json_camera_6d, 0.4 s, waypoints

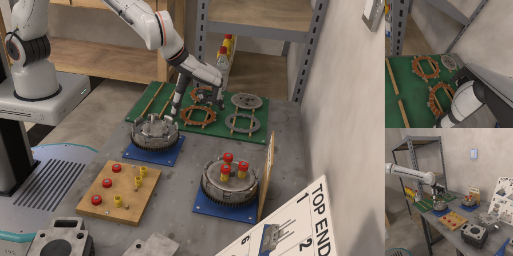R 20 -61 1043, -5 83 55, 95 -14 29, 93, tips 22 -11 176, 21 144 178, 9 62 105, -14 57 94, -30 55 85. Camera 1374, 5 -83 -56
{"arm": {"position": [0.020, -0.061, 1.043], "rotation": [-0.321, -0.538, 0.779, 0.946, -0.140, 0.293], "gripper": 0.093, "thumb": [0.022, -0.011, 0.176], "index": [0.021, 0.144, 0.178], "middle": [0.009, 0.062, 0.105], "ring": [-0.014, 0.057, 0.094], "little": [-0.030, 0.055, 0.085]}}

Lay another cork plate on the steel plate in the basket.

{"arm": {"position": [0.019, -0.045, 1.054], "rotation": [-0.320, -0.537, 0.780, 0.946, -0.140, 0.292], "gripper": 0.092, "thumb": [0.022, -0.011, 0.176], "index": [0.021, 0.144, 0.178], "middle": [0.009, 0.062, 0.105], "ring": [-0.014, 0.057, 0.093], "little": [-0.030, 0.056, 0.084]}}
